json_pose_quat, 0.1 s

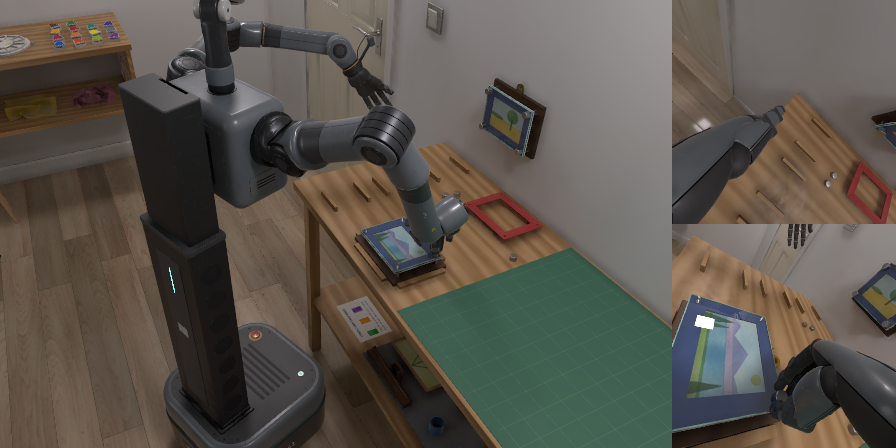R 358 -436 858, 0 0 -100, 84 55 1, 11, tips 18 31 123, 25 59 125, 6 58 124, -14 42 57. L 626 -20 1028, -9 -86 -50, -65 -33 68, 27, tips 58 -103 74, 33 -140 101, 6 -153 101, -22 -144 97. Base. Camera -679 -1081 1867, 57 55 -61, 70 -71 0
{"right": {"position": [0.358, -0.436, 0.858], "rotation": [0.001, 0.474, 0.880, 0.003], "gripper": 0.011, "thumb": [0.018, 0.031, 0.123], "index": [0.025, 0.059, 0.125], "middle": [0.006, 0.058, 0.124], "ring": [-0.014, 0.042, 0.057]}, "left": {"position": [0.626, -0.020, 1.028], "rotation": [0.482, 0.803, -0.322, 0.140], "gripper": 0.027, "thumb": [0.058, -0.103, 0.074], "index": [0.033, -0.140, 0.101], "middle": [0.006, -0.153, 0.101], "ring": [-0.022, -0.144, 0.097]}, "base": [0.000, 0.000, 0.000]}

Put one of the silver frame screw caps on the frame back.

{"right": {"position": [0.357, -0.437, 0.858], "rotation": [0.004, 0.469, 0.883, 0.001], "gripper": 0.000, "thumb": [0.019, 0.041, 0.121], "index": [0.024, 0.053, 0.123], "middle": [0.006, 0.054, 0.123], "ring": [-0.013, 0.043, 0.056]}, "left": {"gripper": 0.026, "index": [0.034, -0.142, 0.097], "middle": [0.006, -0.152, 0.102]}, "base": [0.000, 0.000, -0.001]}
